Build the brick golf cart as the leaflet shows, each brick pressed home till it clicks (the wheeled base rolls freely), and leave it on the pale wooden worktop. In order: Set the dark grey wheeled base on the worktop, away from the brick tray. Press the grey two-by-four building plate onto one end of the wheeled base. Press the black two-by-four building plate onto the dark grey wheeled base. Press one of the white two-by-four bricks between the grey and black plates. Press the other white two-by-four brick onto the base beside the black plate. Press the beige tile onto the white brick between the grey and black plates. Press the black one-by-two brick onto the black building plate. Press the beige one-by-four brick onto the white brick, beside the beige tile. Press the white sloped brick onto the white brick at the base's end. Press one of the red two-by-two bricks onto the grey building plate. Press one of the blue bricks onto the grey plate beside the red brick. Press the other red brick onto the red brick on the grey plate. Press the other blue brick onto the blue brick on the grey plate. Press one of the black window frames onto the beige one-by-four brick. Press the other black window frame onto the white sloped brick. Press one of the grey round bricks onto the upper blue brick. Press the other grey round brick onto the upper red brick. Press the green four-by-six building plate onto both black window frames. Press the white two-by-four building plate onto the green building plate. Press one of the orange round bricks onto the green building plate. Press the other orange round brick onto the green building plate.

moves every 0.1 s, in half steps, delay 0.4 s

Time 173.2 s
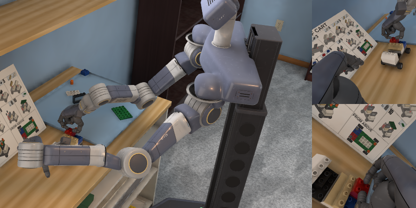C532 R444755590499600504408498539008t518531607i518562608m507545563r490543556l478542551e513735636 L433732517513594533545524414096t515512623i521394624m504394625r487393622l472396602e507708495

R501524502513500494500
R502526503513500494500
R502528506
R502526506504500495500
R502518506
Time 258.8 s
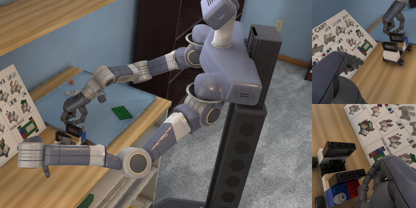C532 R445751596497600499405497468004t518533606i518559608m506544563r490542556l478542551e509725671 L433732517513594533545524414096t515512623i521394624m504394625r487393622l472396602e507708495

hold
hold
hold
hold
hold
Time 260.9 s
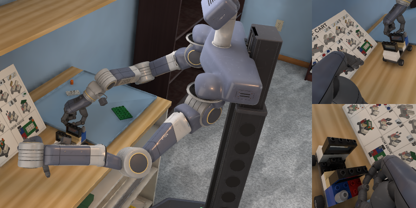C532 R445754597494600498405493469004t518533606i518559608m506545563r490543556l478542551e511726672 L433732517513594533545524414096t515512623i521394624m504394625r487393622l472396602e507708495

hold
R502504503497500502500t500505497i502492495m500500499
R502508503495500503500t500506497i502491495
Rt500507497i502490495
Ri501489495
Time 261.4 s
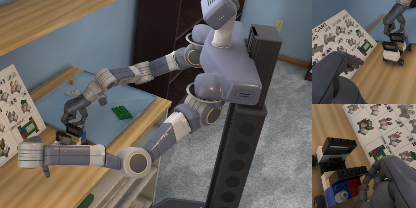C532 R445754597494600498405494469004t518533606i518559608m506545563r490543556l478542551e511726672 L433732517513594533545524414096t515512623i521394624m504394625r487393622l472396602e507708495

R504504502
R504502502
R501502502
R501500502
hold
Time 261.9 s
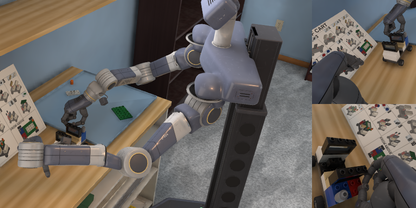C532 R445754597493600496405492469004t518533606i519559608m506545562r490543556l478542551e512728673 L433732517513594533545524414096t515512623i521394624m504394625r487393622l472396602e507708495

hold
Rt501506497i502492495
Rt500502499i500497499
Rt500499500i500501500
Rt500497500i500502500
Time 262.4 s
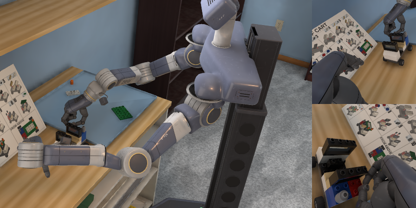C532 R445754597493600496405492469004t517533606i518559609m506545562r490543556l478542551e512727673 L433732517513594533545524414096t515512623i521394624m504394625r487393622l472396602e507708495

Rt500496502i500503500
Rt499495501i499504500
Rt500498500i499505500m500499502r500499502l500499501
Rt500500499i499503500m500499506r500499504l500498504
Ri500501499m500500507l500499503
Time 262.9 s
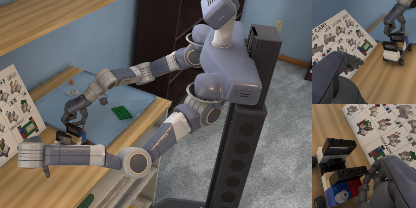C532 R445754597493600496405492469007t517531606i518561609m506545562r490543556l478542551e512727673 L433732517513594533545524414096t515512623i521394624m504394625r487393622l472396602e507708495

Rm500500506r500499506l501499505
Rm500500505
R501494502m500499505r500499505l500500503
R501490502r500500502l500500502
R504486502r500500502
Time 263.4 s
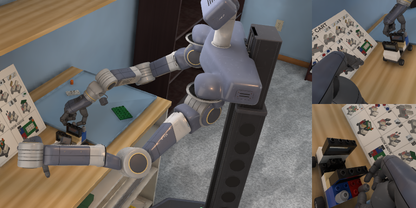C532 R445755597493600496405492469011t517529607i517565608m506544568r490541560l478540554e512728673 L433732517513594533545524414096t515512623i521394624m504394625r487393622l472396602e507708495

R504482502
R501482502l501500501
R501484502
R503490501
hold
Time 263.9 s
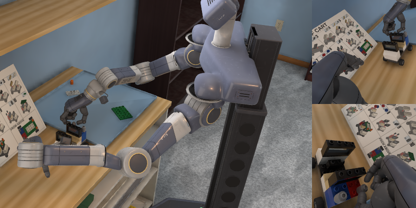C532 R445752597493600496405492469011t517529606i518565608m506543574r490540566l478540558e512727673 L433732517513594533545524414096t515512623i521394624m504394625r487393622l472396602e507708495

hold
R501498502
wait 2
R501486502500504500500t500504500i500496500
R504474502500510500500t500505500i500495500
R504480502500522500500
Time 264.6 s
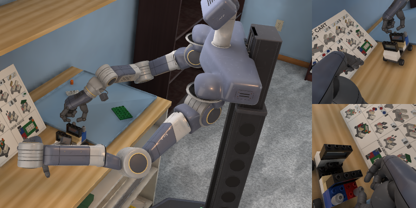C532 R445750597493600496405492469011t517529606i518565608m506543574r490540566l479540559e511726673 L433732517513594533545524414096t515512623i521394624m504394625r487393622l472396602e507708495

R502494503501532497500i501495500
R503500501501536497500t500501500i500495500e482492473
R503500501501536497500t500502500i500496500
R502498503501536497500t500503500i500498500
R502498503502536499500
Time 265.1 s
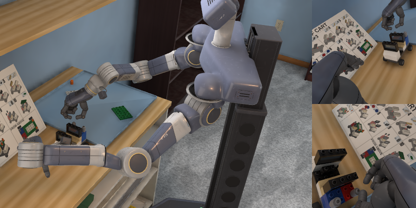C532 R445746597493600497402492481004t517533607i518561608m506543574r490540566l479540559e509724671 L433732517513594533545524414096t515512623i521394624m504394625r487393622l472396602e507708495

R504498502502536499500t501500499i501497499
R504498502501536497500t501505496i501492496m500500498r500500498l500500499
R502500503501536497500t500500499i500498499m499500500r500499500l500499500
R502502503501534497500t500501501i500503501m500500501
R502508503501526497500i499504502r500500501l500500501e492492477
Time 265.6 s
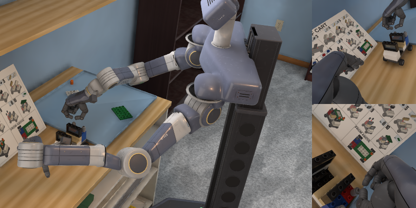C532 R446746597495600500401495516000t517536607i518556608m506543574r490540566l479540559e505723663 L433732517513594533545524414096t515512623i521394624m504394625r487393622l472396602e507708495

R504516502500516500500t500500501
R504518502500508500500
R501518502
R501516502
R503516501
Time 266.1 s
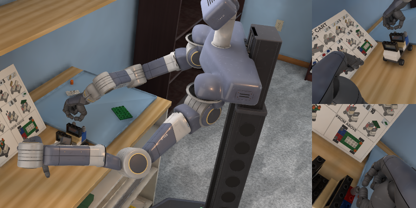C532 R446748598497600501410497544000t518538606i519556608m506543574r490540566l479539559e502722654 L433732517513594533545524414096t515512623i521394624m504394625r487393622l472396602e507708495

R504514502
Rt500499502
R502506503t500498502
R501496502t500501500i501496498m500500498r500500499l500500499
R501490502t500503498i501495497m500500497r500500497l501500497
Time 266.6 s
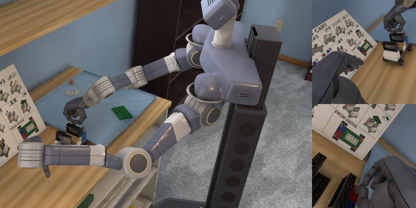C532 R446751598497600501411497546000t518539604i518557608m506543574r490540566l478539560e503723653 L433732517513594533545524414096t515512623i521394624m504394625r487393622l472396602e507708495

R503492501t500499501i500501500m500500501r500501500l501500500
Rm500500502r500500501
R501498502l500500502
hold
hold
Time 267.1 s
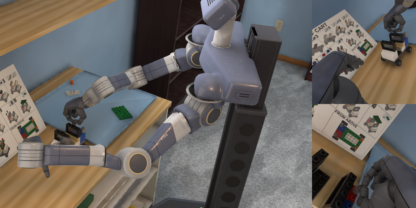C532 R446751598497600501411497546000t518540604i519554607m507543573r490540565l479539558e503723653 L433732517513594533545524414096t515512623i521394624m504394625r487393622l472396602e507708495

hold
hold
R504486502t500495500i499505500
R506476506t500491502i499508500
R513474520
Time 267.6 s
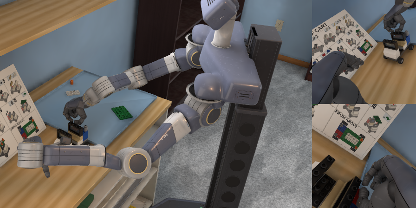C532 R446751598498600501411497546000t518538606i519556608m507543575r490540566l479539560e503723653 L433732517513594533545524414096t515512623i521394624m504394625r487393622l472396602e507708495

R521476532t500496500
R521482532
R516488525e504498521
R509494513
R505498504
